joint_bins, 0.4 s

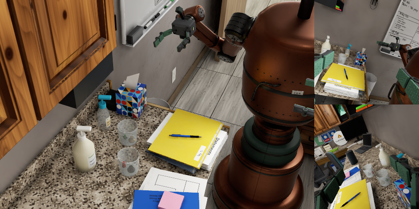R joints -34 11 86 141 -74 63 -23, 244 -506 338, 98 -11 -14, -13 -98 -12, 106. L joints 37 32 2 112 -64 79 -35, 443 63 397, -12 -99 -7, -99 11 8, 138. Torso joints 314. Camera 1582 31 1192, -71 -31 -63, -41 91 1

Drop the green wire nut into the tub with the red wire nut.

125 186 103 109 96 137 125 88 128 128 128 128 128 128 128 255 128
